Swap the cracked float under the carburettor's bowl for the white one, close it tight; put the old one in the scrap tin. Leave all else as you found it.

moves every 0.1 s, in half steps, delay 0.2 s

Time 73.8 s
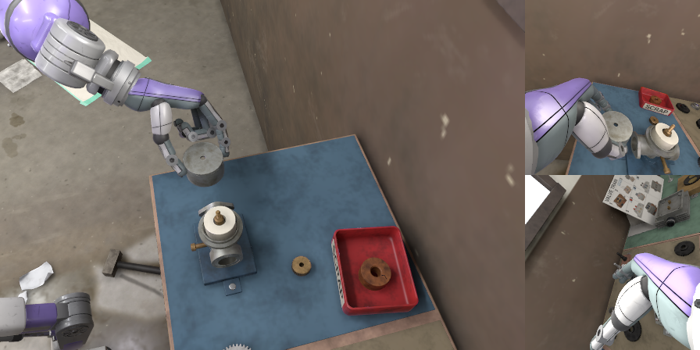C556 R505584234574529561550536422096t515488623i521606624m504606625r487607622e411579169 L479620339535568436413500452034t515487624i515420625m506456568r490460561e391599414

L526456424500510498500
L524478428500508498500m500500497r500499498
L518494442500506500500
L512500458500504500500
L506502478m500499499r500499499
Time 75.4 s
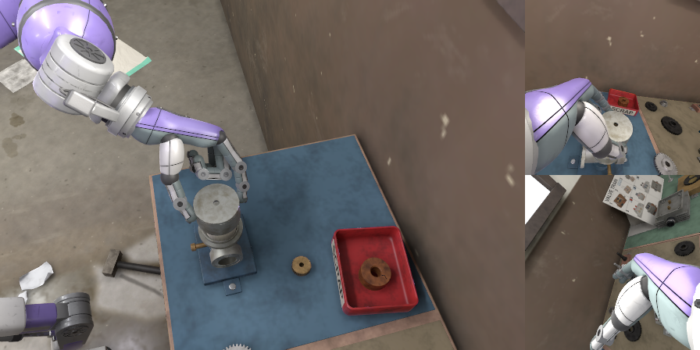C556 R505584234574529561550536422096t515488623i521606624m504606625r487607622e411579169 L486617318530568433409500459035t515487624i515420625m506455563r490458556e413599405

L500518500
L500510500
L500504500
hold
hold
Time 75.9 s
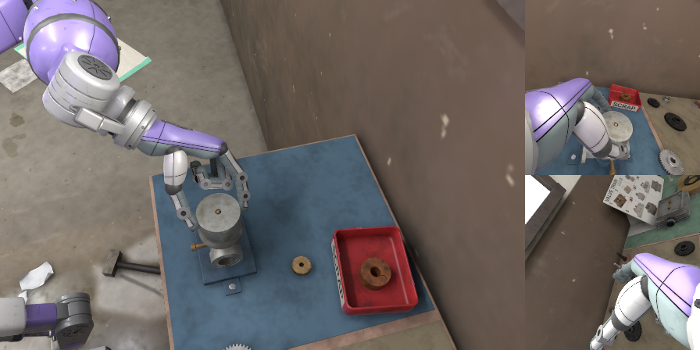C556 R505584234574529561550536422096t515488623i521606624m504606625r487607622e411579169 L486622318530568433409500459035t515487624i515420625m506455563r490458556e413601405

L500504500
L500510500
L500512500
L500510500
hold
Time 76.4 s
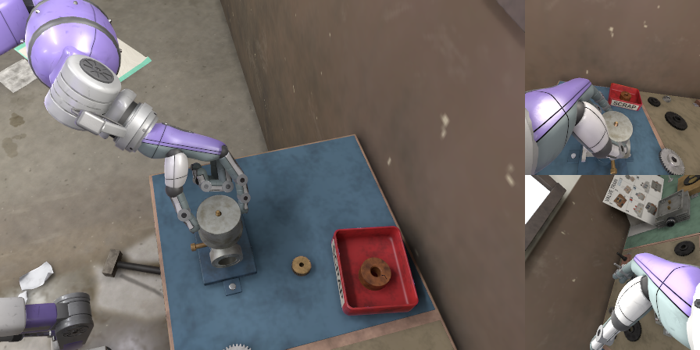C556 R505584234574529561550536422096t515488623i521606624m504606625r487607622e411579169 L486623318530568433409500459035t515487624i515420625m506455563r490458556e413602405

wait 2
Lt501491499i501509499
Lt500501500i500501500
L500498500i500499500
Lt500501500i500498500
Lt500501500i500498500
L500500500t500502500i500498500
Lt500508500i500492500m500501504r500501504
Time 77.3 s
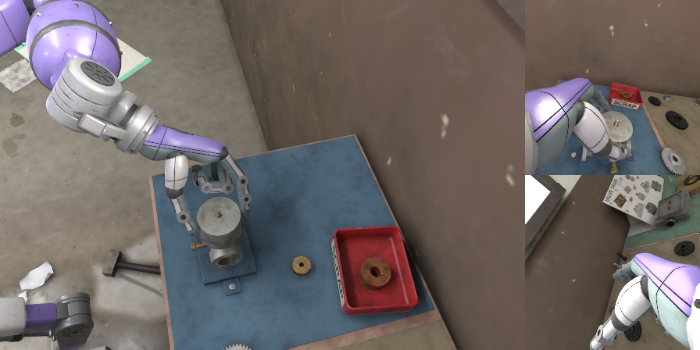C556 R505584234574529561550536422096t515488623i521606624m504606625r487607622e411579169 L486624318530568433409500459038t515489624i515417625m506455563r490458556e412603405

Lt500509500i500491500m500502507r500502506
Lm500501508r500502506
Lt500503500i500498500m500500506r500501505
Lm500499504r500500504
Lm500499503
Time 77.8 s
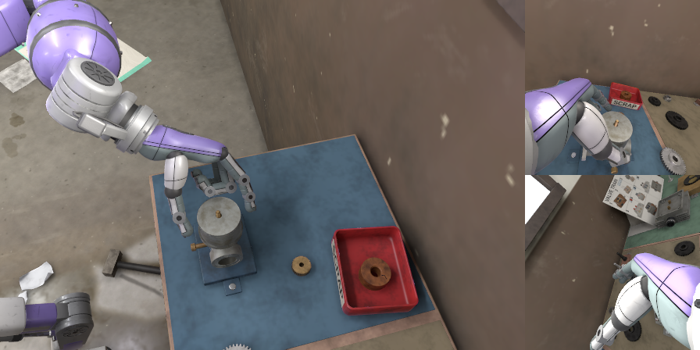C556 R505584234574529561550536422096t515488623i521606624m504606625r487607622e411579169 L486624318530568433409500459051t515498624i515408625m506457570r490460562e412603405

Lm500500502
Lr500500501
hold
L496494508
L492486518
L486478528
L484474534
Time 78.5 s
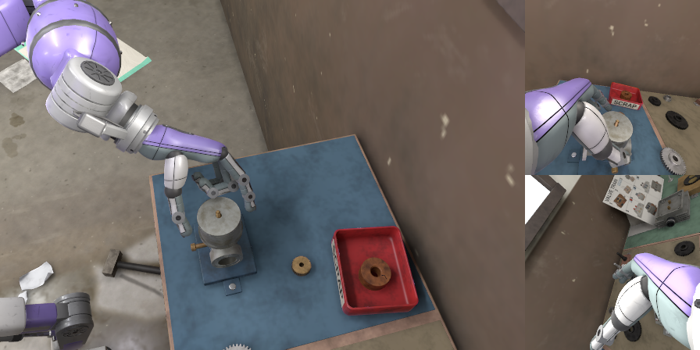C556 R505584234574529561550536422096t515488623i521606624m504606625r487607622e411579169 L485623319530568433409500459051t515499624i515408626m506457574r490460566e411602406

L484470538
L484466536e460474518
L488468528e468474514
L492474520
L496486510
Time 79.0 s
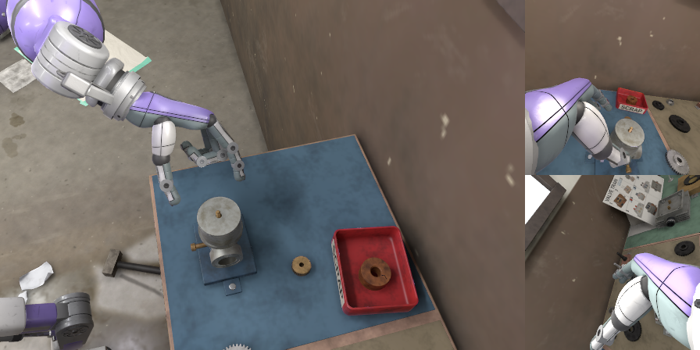C556 R505584234574529561550536422096t515488623i521606624m504606625r487607622e411579169 L481616328530568433409500459051t515499624i515408626m506457574r490460566e401597411

L498494504
hold
hold
hold
Li501499500m500500502
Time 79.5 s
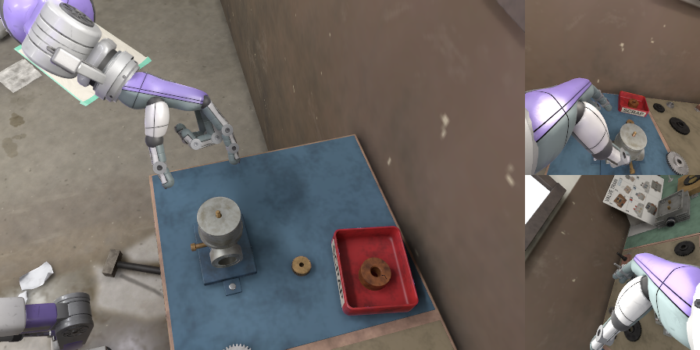C556 R505584234574529561550536422096t515488623i521606624m504606625r487607622e411579169 L480613330530568433409500459051t515499624i515408626m506457574r490460566e399596411

Lt500504500i503494500m499498515
Lt500509500i506490500m498485536
Lt500512499i506489499m499453546
Lt500509498i506492498m501441533
Li503496499m502458514
Lm502478501
Lt500501500
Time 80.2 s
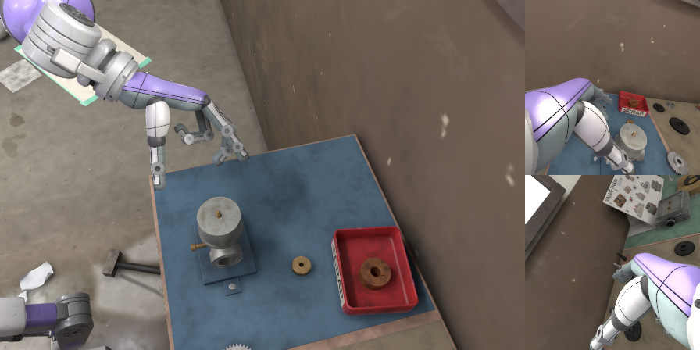C556 R505584234574529561550536422096t515488623i521606624m504606625r487607622e411579169 L481613329530568433409500459089t515510624i522396625m505416624r490460566e399596411

hold
Lm500498500
hold
L504496498502498502500t500490501i500505501m500505500
L514488492508494506500t500484502i500510501m500511500
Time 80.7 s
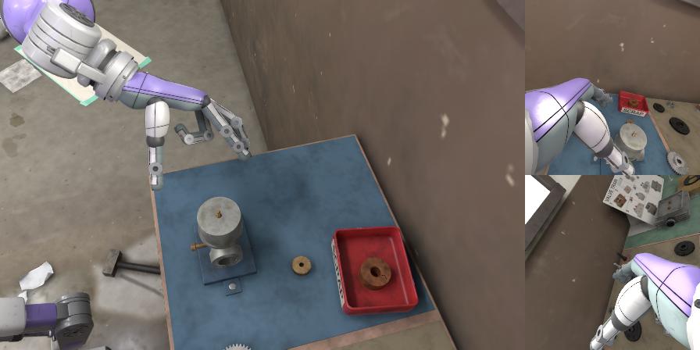C556 R505584234574529561550536422096t515488623i521606624m504606625r487607622e411579169 L481613329530568433409500459096t515512623i523394624m507394625r490460566e399596411

L528480484514490512500t500485501i500512501m500511500
L538478476520486516500t500488500i500512500m500512500
L544482472526482518500t500489500i500511500m500512500
L546490470528480520500t500489500i500511500m500512500
L546502470528482520500t500494500i500511500m500512500
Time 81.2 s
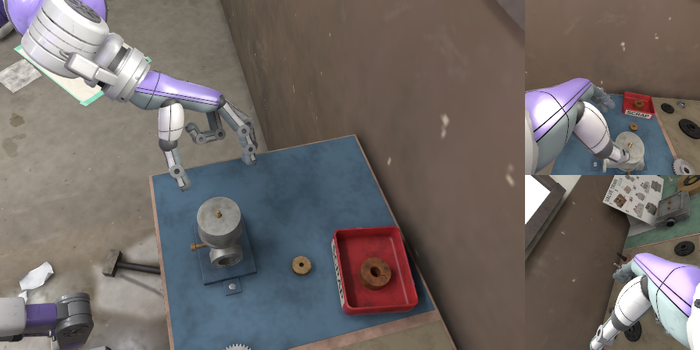C556 R505584234574529561550536422096t515488623i521606624m504606625r487607622e411579169 L487609326528578444413497452070t515494624i523410626m507408625r490460566e411591406

L546514470528482520500t500496500i500504500m500505500
L546528470526482520500t500498500i500504500m500505500e568464416
L548540470526480520500t500496500m500502500r500500499e564474410
L550550470528480520500t500501500r500501500
L548562470528482520500t500497500i500502500m500502500r500500499
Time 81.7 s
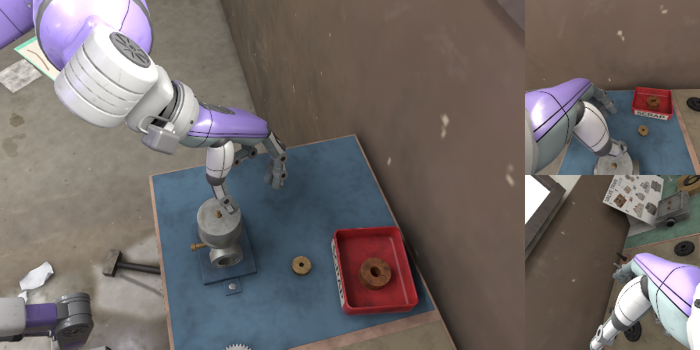C556 R505584234574529561550536422096t515488623i521606624m504606625r487607622e411579169 L500615319517595473424495435048t515484625i523422626m507422626r490460566e436578381

L546570472526484518500t500501500i500501500m500501500r500500501
L542572474522484516500
L534568478520486514500t500501500m500499500
L524552484514490510500
L516536490508494506500
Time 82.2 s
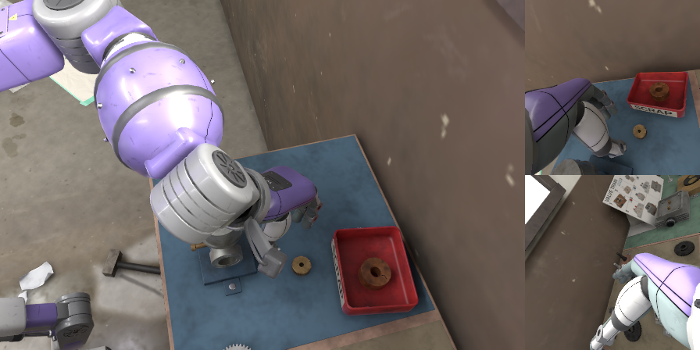C556 R505584234574529561550536422096t515488623i521606624m504606625r487607622e411579169 L511633312503600496436499423046t515484625i523423626m506423626r490460566e449583356

hold
L502504500
hold
hold
L508516494t500498500i500501500m500501500e502502490
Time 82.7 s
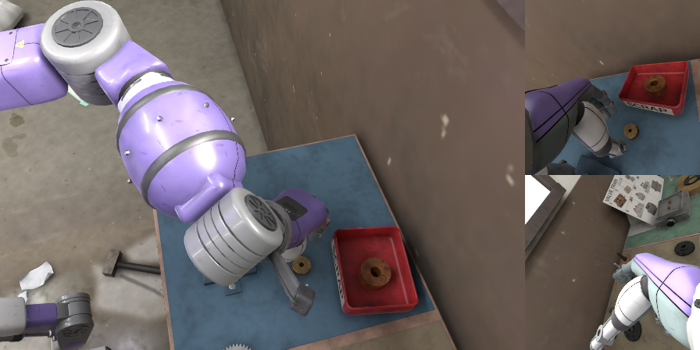C556 R505584234574529561550536422096t515488623i521606624m504606625r487607622e411579169 L513637311500600500438500422047t515484625i523423626m507422626r490460567e450586351

L514532490t501493499i500503499m500503499r500500499
L512534488t500498500i500503500m500503500e506528482
L508530492t500496500i500503500m500503500e504534490
L504528496t500490498i500506499m500505499r500500497e502528496
L500526500t500501500i501500500m499500500r500500501
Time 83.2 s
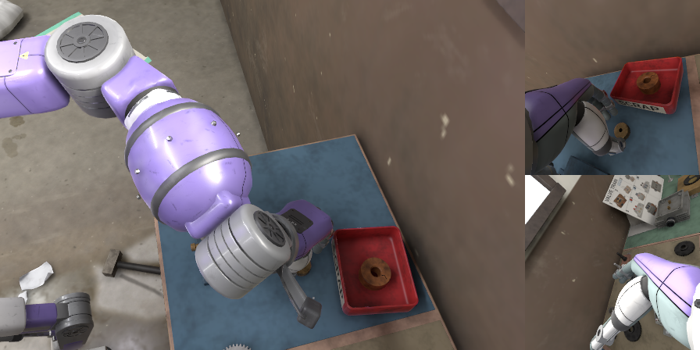C556 R505584234574529561550536422096t515488623i521606624m504606625r487607622e411579169 L515643309500600500438500422040t515480624i523426625m506425625r490460566e451590348

L500514500m500499500r500500501
hold
hold
hold
Lt500495500i500505500m500505500
hold
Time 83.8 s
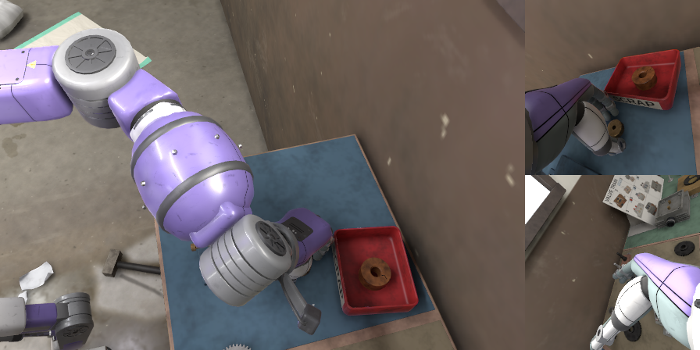C556 R505584234574529561550536422096t515488623i521606624m504606625r487607622e411579169 L516647309500600500438500422040t515481624i524426625m506426625r490460566e451593348

Lt500495500i500505500
Lt500496500i500505500m500505500
Lt500496500i500505500
Lt500496500i500505500m500505500
Lt500496500i500506500m500505500
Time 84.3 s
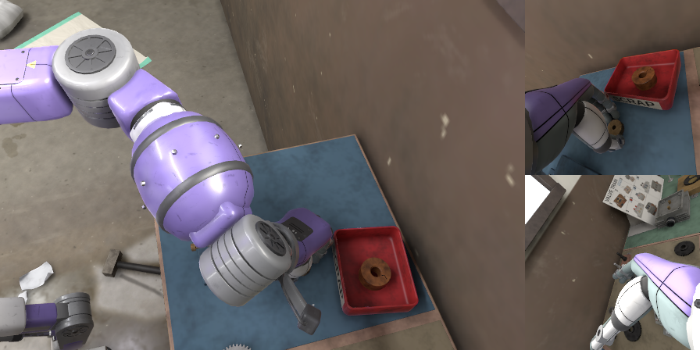C556 R505584234574529561550536422096t515488623i521606624m504606625r487607622e411579169 L516647309500600500438500422027t515475624i524433625m506433625r490460566e451593348

Lt500501500i499506500m499500500
Lt500496499i499502499m500501499
Lt501488497i499503498m500504498r500500498
Lt501485496i499504498m500505498r500500497
Lt501489498i499504499
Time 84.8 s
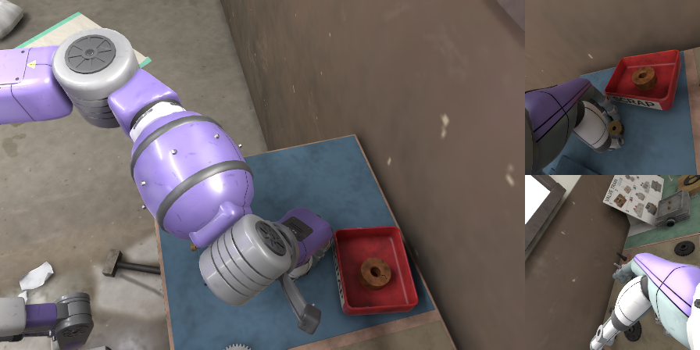C556 R505584234574529561550536422096t515488623i521606624m504606625r487607622e411579169 L516647309500600500438500422022t515474625i524438626m506436625r490460566e451593348

L500496500500498500500t501489497i499506498m500506498r500500497
L498478500500494500500t501489497r500500497
L494454500500488500500t501488497
L482426504500482500500r500500497
L470408508502478500500t501487497e496448498
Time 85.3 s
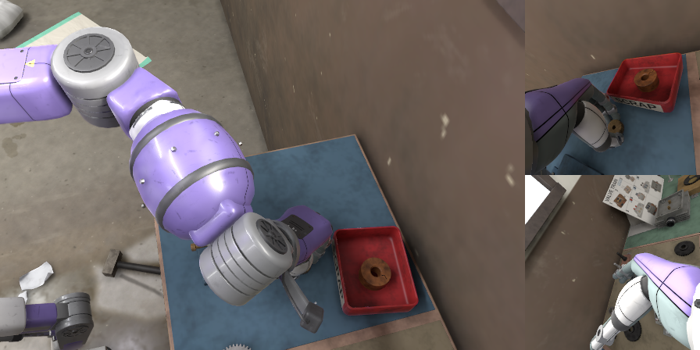C556 R505584234574529561550536422096t515488623i521606624m504606625r487607622e411579169 L515644309500600500440500420020t515472624i524437625m506436625r490460561e451592347

L456402512500476500500t501485496i499507498m499507498r500499497e488426508
L444408514500478500500t501484495i499508498m499508497e480412516
L432416518500478502500r500499498e472406520
L422426520500476502500r500499499e464402520
L420450520500476502500r500499499e462416520
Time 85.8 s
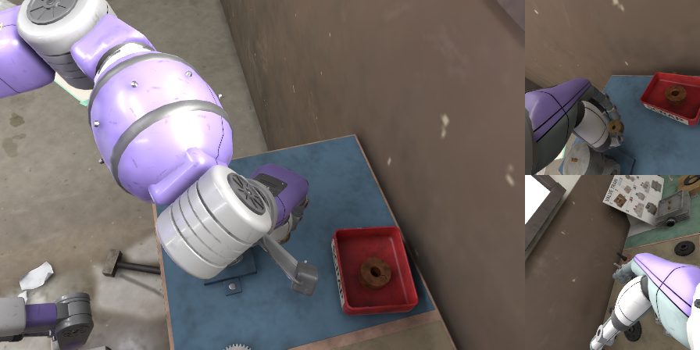C556 R505584234574529561550536422096t515488623i521606624m504606625r487607622e411579169 L505621312501600500457500410020t515471624i524437625m506436625r490459557e449577349

L424474520500478502500e464434520
L446500516500482502500e476458510
L468514510500486502500e490482502
L486514504500492502500
hold
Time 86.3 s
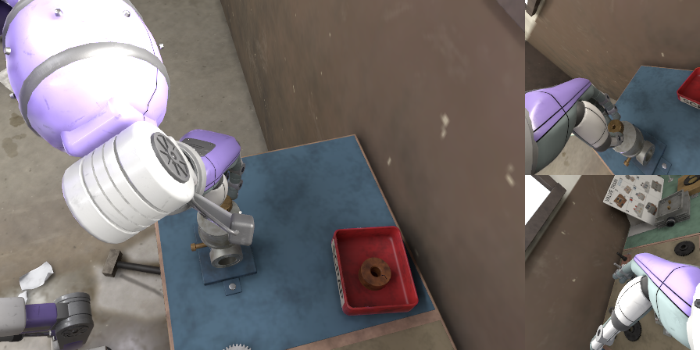C556 R505584234574529561550536422096t515488623i521606624m504606625r487607622e411579169 L487612316501600500474500403020t515471624i524437625m506436625r490458556e440557354

hold
L502508500
L502514498
L502516498
L500514500
L500512500
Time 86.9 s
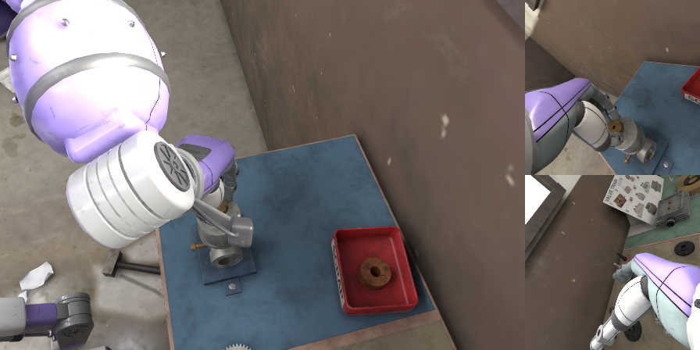C556 R505584234574529561550536422096t515488623i521606624m504606625r487607622e411579169 L486615316500600500477500403020t515471624i524437625m506436625r490458556e440558354

L500512500
L500512500
hold
hold
hold
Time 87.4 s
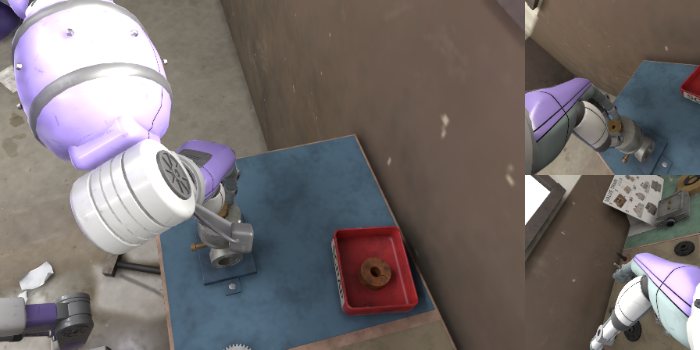C556 R505584234574529561550536422096t515488623i521606624m504606625r487607622e411579169 L487617316500600500477500403019t515471624i524438625m505437624r490458556e441559354

L500508500
L500506500
L498504500
L498502498
L500500502
hold
L500500502
